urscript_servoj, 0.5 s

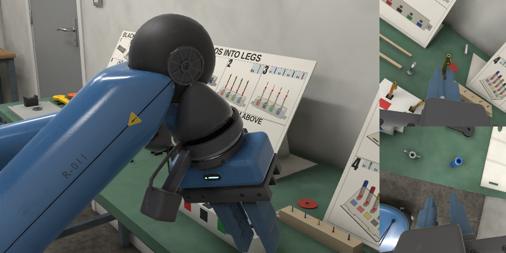R joints 15 -4 136 2 -107 -43, 439 -301 160, 43 -8 -90, 43 -86 28, 22. L joints -42 13 93 -52 -66 78, 601 -35 147, 89 17 -42, 33 -89 32, 4. Torso joints 672. Base. Camera 153 -605 416, 52 80 -30, 84 -54 0
servoj([0.2546, -0.0643, 2.3823, 0.0349, -1.8677, -0.7567]) # right
rq_move(196) # right
servoj([-0.7314, 0.2284, 1.6178, -0.9139, -1.1488, 1.3612]) # left
rq_move(245) # left
set_torso([0.672])
set_base([0.000, 0.000, 0.0000])

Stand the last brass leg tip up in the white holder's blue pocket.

servoj([-0.8874, 0.2931, 1.4265, -0.9891, -1.0997, 1.1652]) # left
rq_move(255) # left
set_base([0.000, 0.000, 0.0001])
